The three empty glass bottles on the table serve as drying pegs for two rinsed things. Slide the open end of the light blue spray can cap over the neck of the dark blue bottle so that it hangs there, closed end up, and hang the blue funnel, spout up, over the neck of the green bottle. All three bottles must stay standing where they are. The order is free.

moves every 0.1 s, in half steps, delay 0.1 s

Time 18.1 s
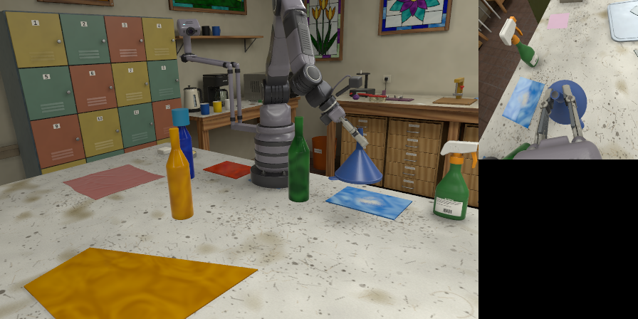C517 R571552456566574487480500402016

R464428569500480500500
R464430569500482500500
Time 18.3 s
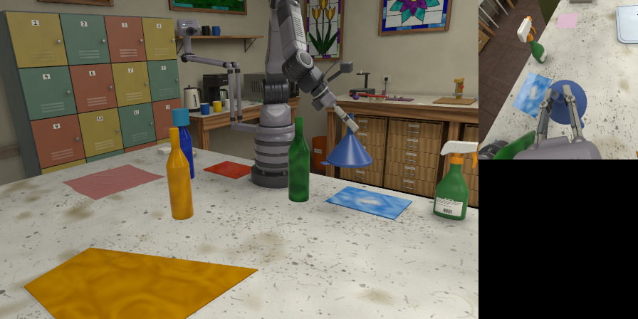C517 R567544464567574492487501401016

R463430573502482501500
R465430573502482499500
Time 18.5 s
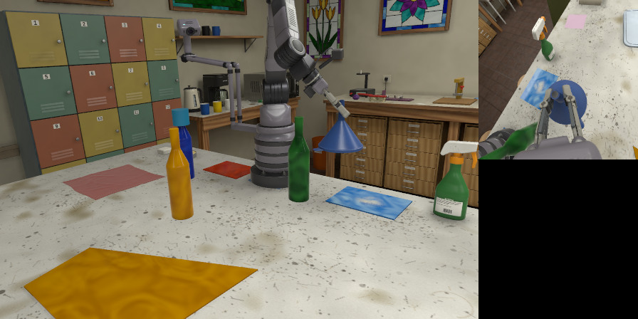C517 R563537471567574496494500400016

R465434575501480498500
R463440579500480500500
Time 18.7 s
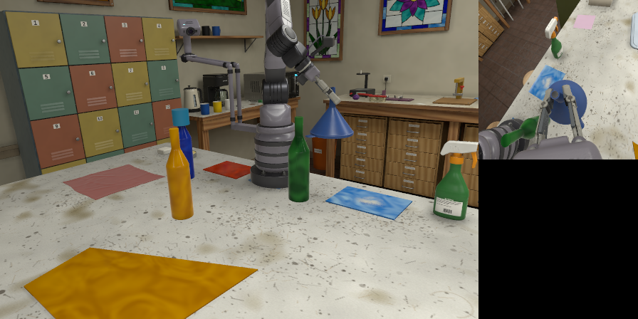C517 R559529479568574501500501400016

R464448583500482500500
R463458589500482500500
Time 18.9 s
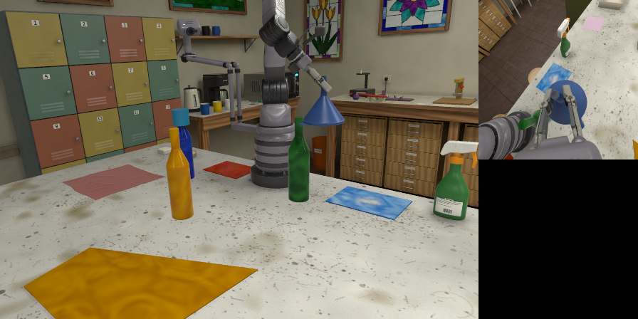C517 R555523488567574506508501400016

R463470596500480500500
R467482595500480500500
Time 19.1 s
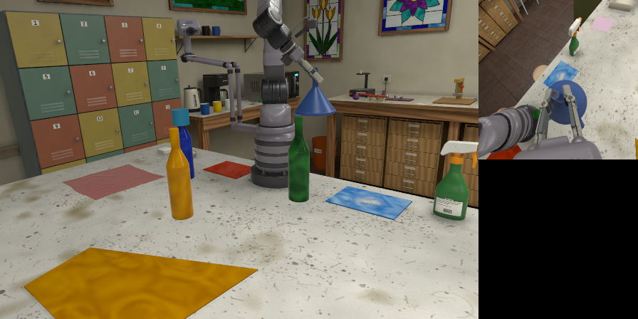C517 R551518497567574510514501401016

R475494582500484500500
R482502566500488500500
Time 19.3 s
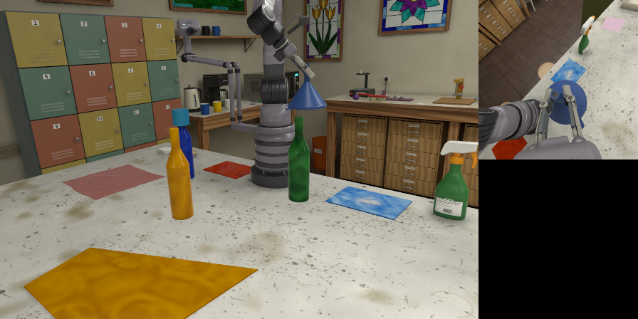C517 R547516507566574514521500402016

R490506543500492500500
R495510524
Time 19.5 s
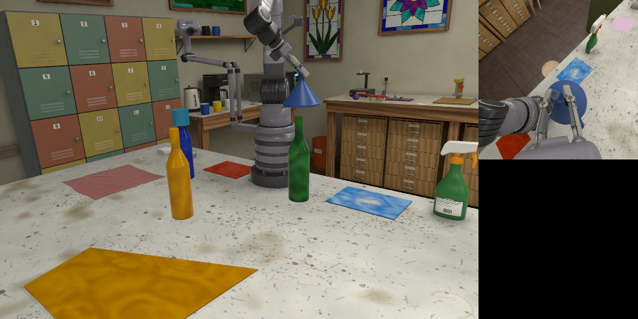C517 R545516515565574517525500403016

R497508510500498500500
hold
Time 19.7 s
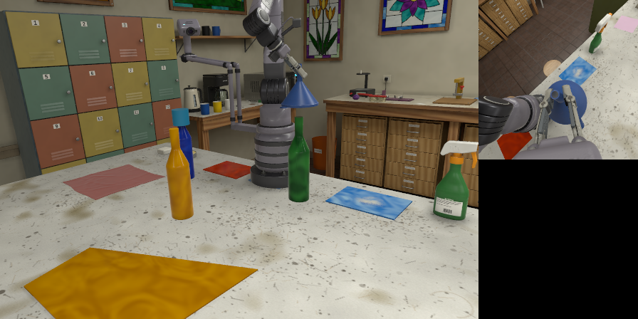C517 R544517518565574518527500404016

hold
hold
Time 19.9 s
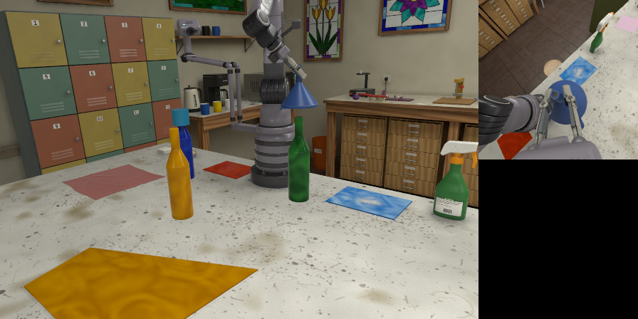C517 R544518518565574519527500404016

R500520500
R500540500
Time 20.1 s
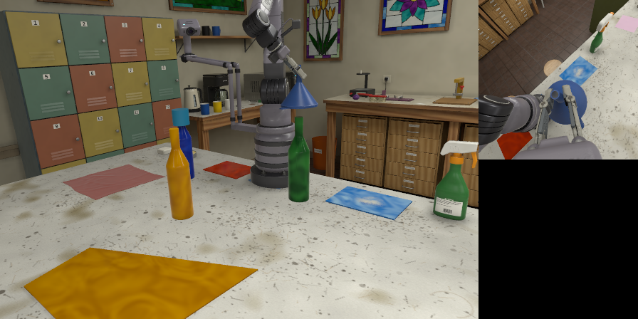C517 R544518518565574518527500404016

R500560500
R500570500
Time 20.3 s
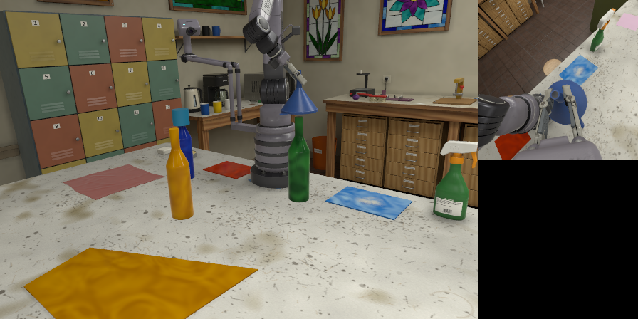C517 R544523518565574518527500404016

R500566500
R499556502
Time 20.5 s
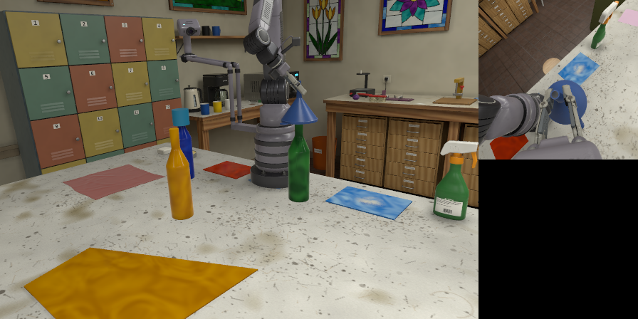C517 R544531518565574519527500404016

R500546500
R500536500
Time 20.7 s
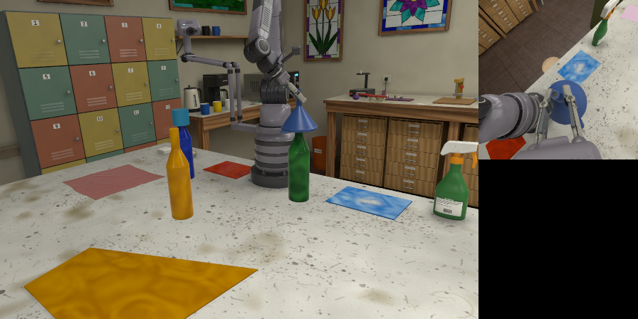C517 R544537518565574519527500404016

R500524500
R500514500
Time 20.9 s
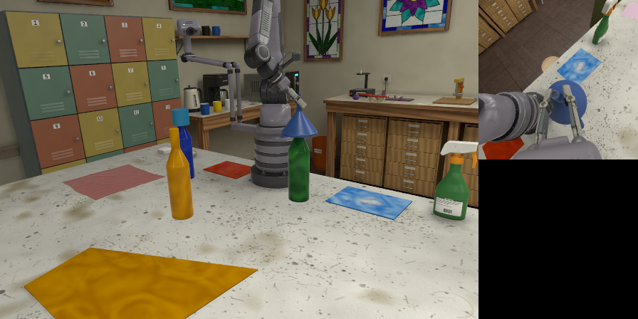C517 R544541518565574519527500404016

hold
R500502500
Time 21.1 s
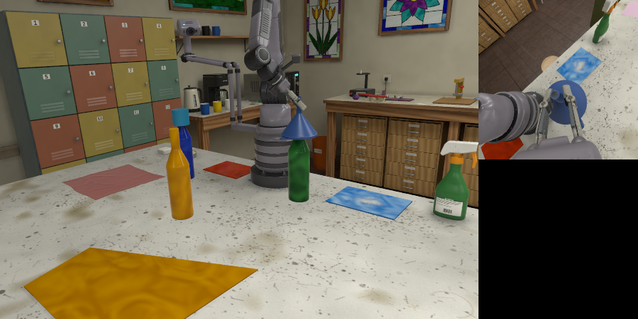C517 R544542518565574518527500404016

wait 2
R500500500501500498540
R500498500501500498540
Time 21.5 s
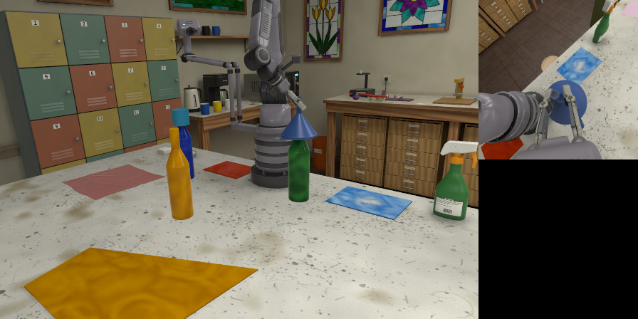C517 R544542518565574518527500404016

R498498499500500500540
R496496499500500500540
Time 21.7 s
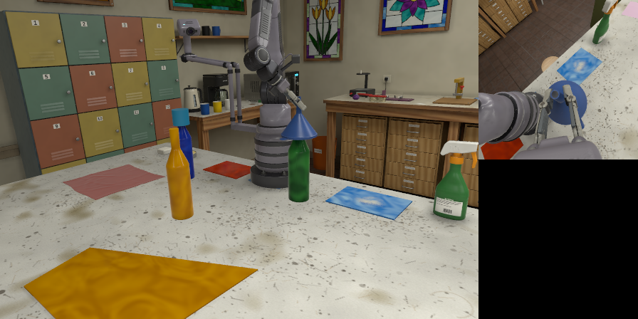C517 R544542518566573519527500404021

R491488495500500500540
R481478493
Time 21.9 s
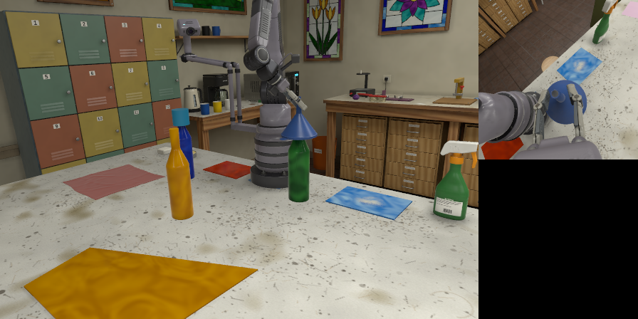C517 R544541518565573519527500404036

R461464491
R443450488
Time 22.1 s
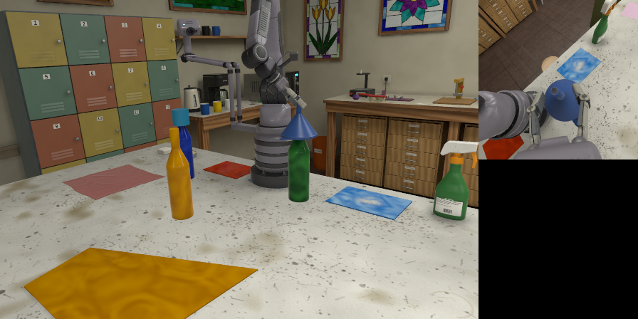C517 R541538517565573519527500404058

R431436485
R428426482
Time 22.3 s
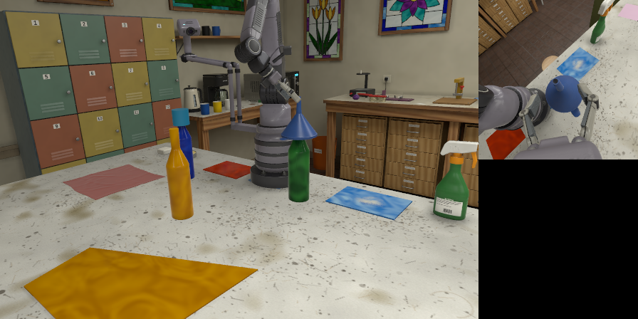C517 R536534516565573518527500404068

R436426482
R452434485
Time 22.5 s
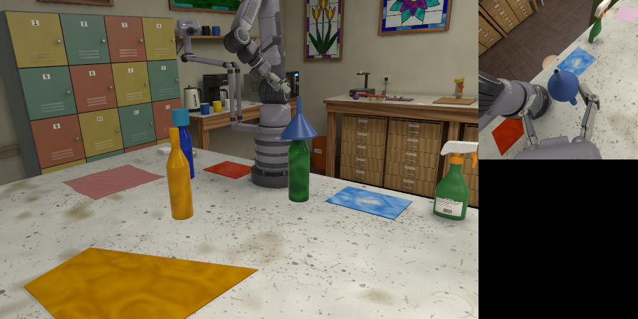C517 R528526514565573518527500404068

R468452489
R481470493
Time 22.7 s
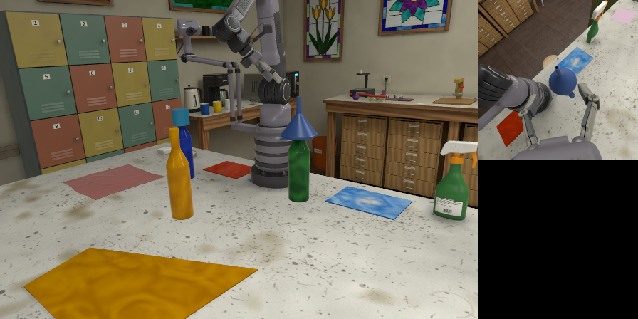C517 R523519512565574518527500404068

R491486495
hold
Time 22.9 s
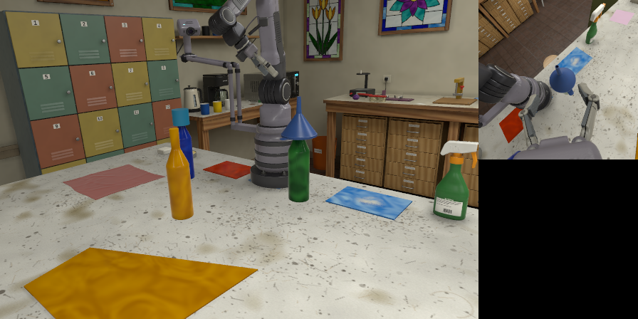C517 R521515511565574519527500404068

R500500500
hold
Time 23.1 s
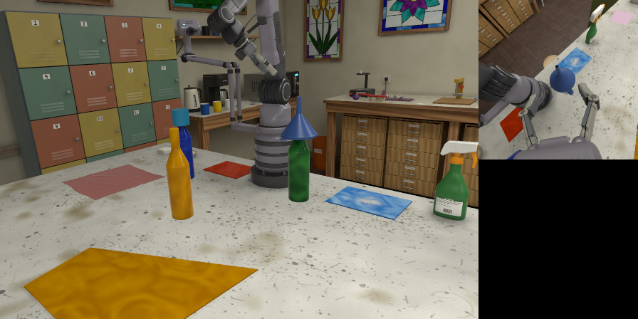C517 R520514511565573519527500404068

hold
hold
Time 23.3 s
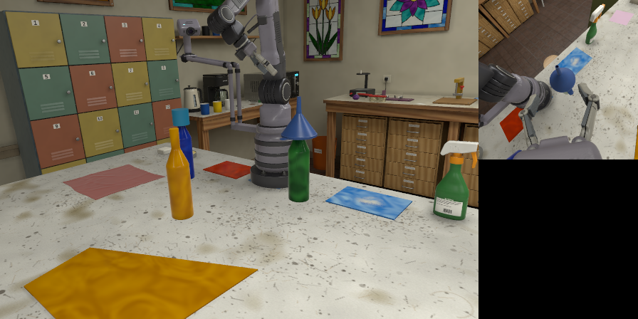C517 R520514511565573519527500404068

hold
hold
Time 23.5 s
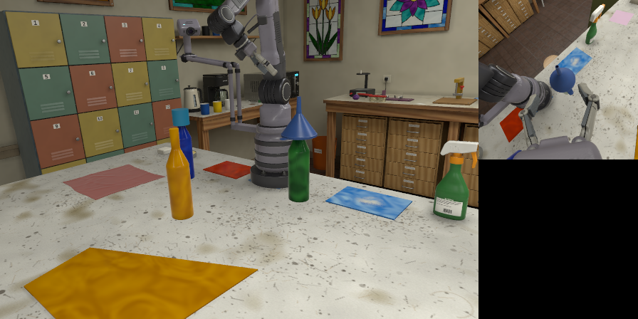C517 R520514511565573519527500404068

hold
hold
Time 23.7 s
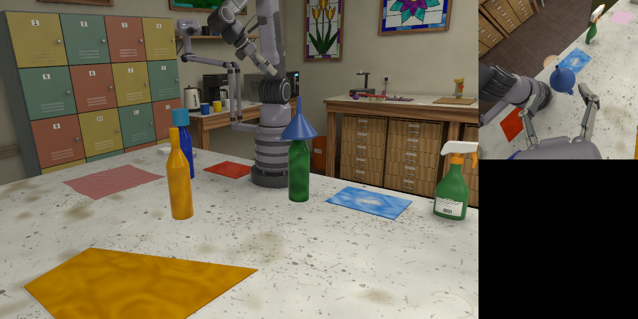C517 R520514511565573519527500404068

done
